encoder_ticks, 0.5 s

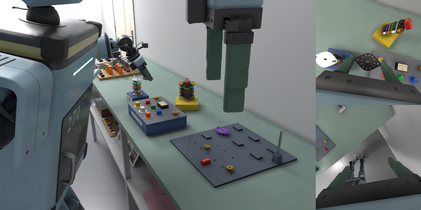R joints -3 139 35 99 137 -90 32, 397 -313 441, 0 0 -100, 0 -100 0, 110. L joints 117 128 -99 112 -101 63 9, 234 685 172, 46 19 -87, 40 -92 1, 74. Torso joints 490. Base. Camera 325 -639 547, -3 93 -37, 100 2 -4
2018,3629,2443,3177,3608,1021,2412,110,3375,3505,917,3321,901,2770,2149,74,490,0,0,2048

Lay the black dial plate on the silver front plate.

2020,3629,2444,3177,3608,1020,2412,110,3391,3537,959,3111,1014,2801,1879,70,490,0,0,2048
